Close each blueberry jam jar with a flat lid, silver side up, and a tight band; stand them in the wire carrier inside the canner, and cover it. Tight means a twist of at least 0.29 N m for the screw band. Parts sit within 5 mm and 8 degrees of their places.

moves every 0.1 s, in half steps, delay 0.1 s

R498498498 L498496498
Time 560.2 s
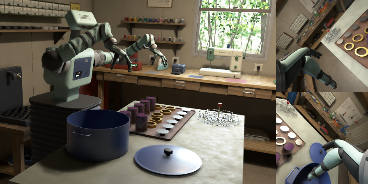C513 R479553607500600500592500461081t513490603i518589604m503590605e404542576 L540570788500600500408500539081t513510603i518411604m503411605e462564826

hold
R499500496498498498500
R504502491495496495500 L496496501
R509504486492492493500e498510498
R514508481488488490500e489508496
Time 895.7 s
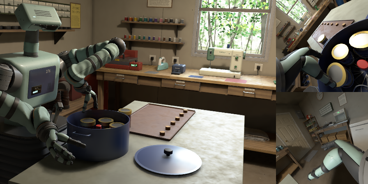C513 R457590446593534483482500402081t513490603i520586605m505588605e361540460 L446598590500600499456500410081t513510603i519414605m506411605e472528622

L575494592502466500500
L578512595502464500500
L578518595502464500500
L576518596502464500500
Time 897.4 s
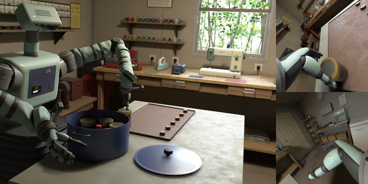C513 R457590446593534483482500402081t513490603i520586605m505588605e361540460 L486609639500600500518500402081t513510603i519414605m506411605e468530675

L494528501
L496520501t500496501i501501500m500502500
L497510503t500494501i501504500m500505500
Li500503500
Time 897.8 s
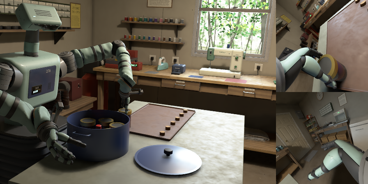C513 R458590446592534483482500402081t513490603i520586605m505588605e361540460 L485616639500600500518500402081t513510604i520414605m506412605e470534674

Li500496499m500505500
Lt500502500m500505500
Lm500505500
Lm500505500
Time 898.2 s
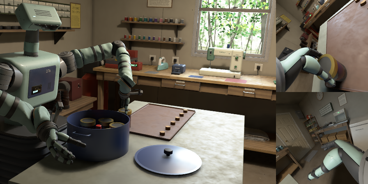C513 R457590446593534483482500402081t513490603i520586605m505588605e361540460 L485616639500600500518500402078t513506604i520415606m506418605e470534675

L498498502m500505500
Lt500488503i500506502m500505500
Lt500473503i499513503m500511499
Lt501462501i499518503m500516498
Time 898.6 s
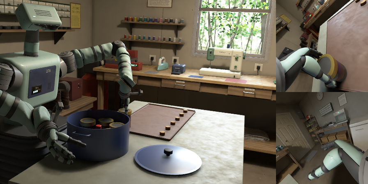C513 R457590446593534483482500402081t513490603i520586605m505588605e361540460 L485616639500600500518500402076t513506605i520414605m505422605e470534675

Lt501466500m500518498
L498494502i499513501m499519497
L498474502m499520497
L498448502
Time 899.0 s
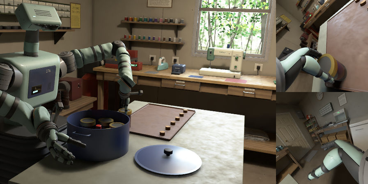C513 R457590446592534483482500402081t513490603i520586605m505588605e361540460 L485616639500600500518500402067t513500606i520420607m505421605e470534675

L498414500
L498386498
L498374498
L497374495
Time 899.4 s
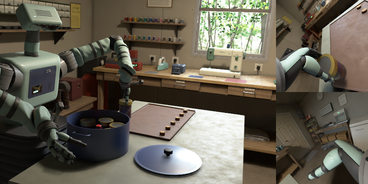C513 R458590446593534483482500402081t513490603i520586605m505588605e361540460 L485599639500600500518500402066t513500606i519420607m504422605e464525677

L489382468
L482400436502498500500
L475436407502496500500
L467468386
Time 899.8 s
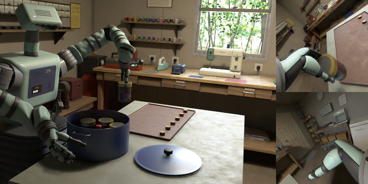C513 R457590446593534483482500402081t513490603i520586605m505588605e361540460 L483574632501600500518500402066t513500606i519420607m504422605e459511673

L459484380500498500500
L451490382498498500500e529514399
L441492390498496500500e523518401
L432494396498496500500t499469499m501520497e506506398
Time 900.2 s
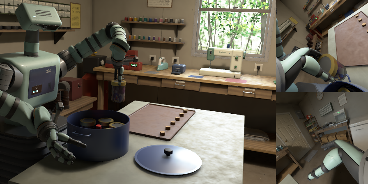C513 R458590446592534483482500402081t513490603i520586605m505588605e361540460 L475570606501600501520501402066t513500606i519420607m504422605e465510651

L423492400498496500500e497504400
L412492409e494512407
L404494417496498501500e493520413
L400502426496496501500e492530416
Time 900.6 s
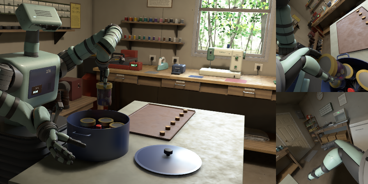C513 R457590446592534483482500402081t513490603i520586605m505588605e361540460 L459569583501600501523501403066t512500606i520420607m505421605e466512629

L406528437498496502500
L419558446
L450588468
L479608488
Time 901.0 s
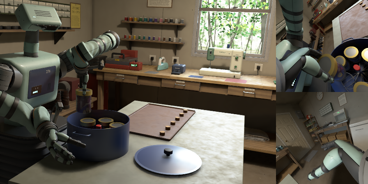C513 R457590446593534483482500402081t513490603i520586605m505588605e361540460 L439576567501600501524501403066t512499606i520420607m505421605e464522611

L494604501
L497584505498498500500
L497556505t502470499
L497530503
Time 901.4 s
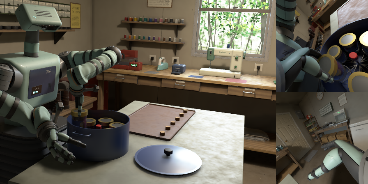C513 R458590446592534483482500402081t513490603i520586605m505588605e361540460 L436599566500600501525501403066t511499606i520420607m505421605e468539605

L497510503
L498500502
hold
hold
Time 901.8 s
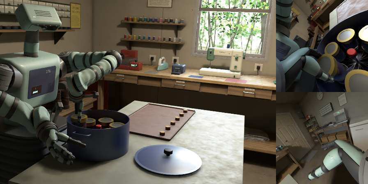C513 R457590446593534483482500402081t513490603i520586605m505588605e361540460 L436604566500600500525500403066t512499606i520420607m505422605e468542605

hold
hold
hold
L499494504
hold
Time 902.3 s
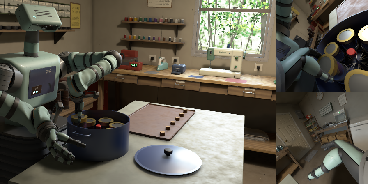C513 R457590446593534483482500402081t513490603i520586605m505588605e361540460 L436604566500600500525500403066t512499606i520420607m505422605e468542605

hold
hold
L497516503
L495536503
L495540503
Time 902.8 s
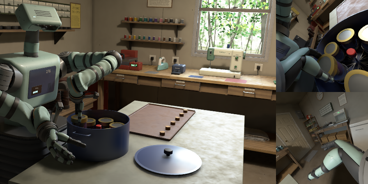C513 R457590446593534483482500402081t513490603i520586605m505588605e361540460 L436605566500600500525500403066t512499606i520420607m505422605e468543605

L497536503t501478501i499510502m500515499
L498524502t500493501i500503501m500505500
L498510502t500501500i500500499m500499500
L497502503i500499500
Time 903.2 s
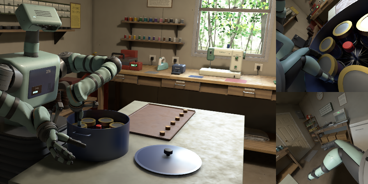C513 R457590446592534483482500402081t513490603i520586605m505588605e361540460 L436614566500600501525501403068t512501606i520419607m505421606e468549604

Lt500499500m500497500
Lt500499500i500498499m500497500
Lt500501500i500498499m500496500
Li500498499
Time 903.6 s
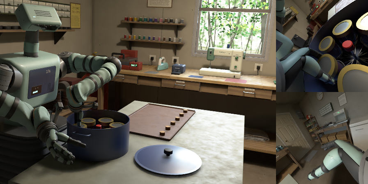C513 R457590446593534483482500402081t513490603i520586605m505588605e361540460 L435615566500600501525500403073t512504605i520417606m505418606e468550604

L498494502
L500474502i500497499e501490504
L506452501500504500500t500502499i500494498m500502499e499470504
L532438497500520500500i500494498m500508499e492436502
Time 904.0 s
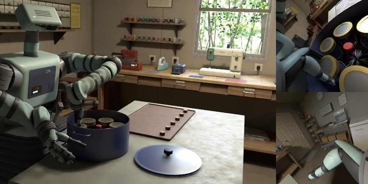C513 R457590446593534483482500402081t513490603i520586605m505588605e361540460 L436611566500600500525500403075t512505605i520418607m505416606e468549604

L563434490500540500500t500496501i500498500m500502500
L590456482500556500500t501479502i500508501m500508500
L612478477500568500500t500495500i500502499m500504500
L622490477500574498500t500494499i500505499m500505500
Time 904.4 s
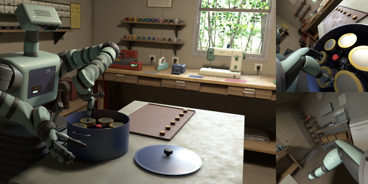C513 R457590446593534483482500402081t513490603i520586605m505588605e361540460 L452601562499600500491500400061t513496606i520420607m505423605e465532604

L624496479497576497500t500504499i500500499m500502500
L624498479497576497500t501488500i500506501m500510499
L622498479500576498500t500502499i500501500m500501500
L622498477500576498500t500500499i500503499m500498500e522514528
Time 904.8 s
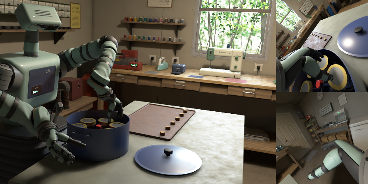C513 R457590446593534483482500402081t513490603i520586605m505588605e361540460 L480600557499600500438499421052t513492606i520424606m505430605e463525605

L622498477497576497500e530524532
L624500479497576497500t500498500i500499500m500499500
L622500479498576498500t500501500i500501500m500499500
L622502477496576499500
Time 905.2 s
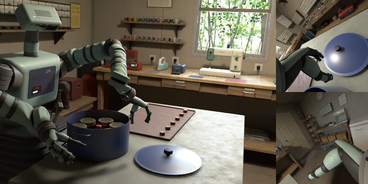C513 R457590446592534483482500402081t513490603i520586605m505588605e361540460 L507600551499600501405499468056t513494605i520424605m505427605e468529611

L620512478495572497500
L604542481497564497500
L583570488497552497500
L548582496495530497500
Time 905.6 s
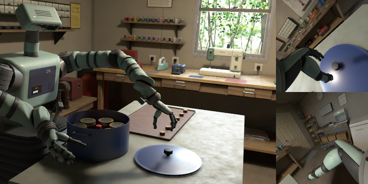C513 R457590446592534483482500402081t513490603i520586605m505588605e361540460 L532607547499600502402498519056t513495605i520426605m505426605e473542615

L516580500
L500558502
L497534503500502498500
L497514503
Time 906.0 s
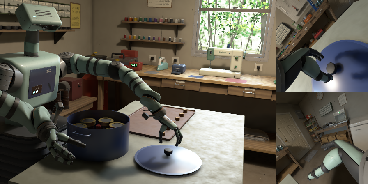C513 R457590446592534483482500402081t513490603i520586605m505588605e361540460 L536622546500600500404500528056t513495605i520426605m505426605e473556612

hold
hold
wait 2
L499514504
L499532504
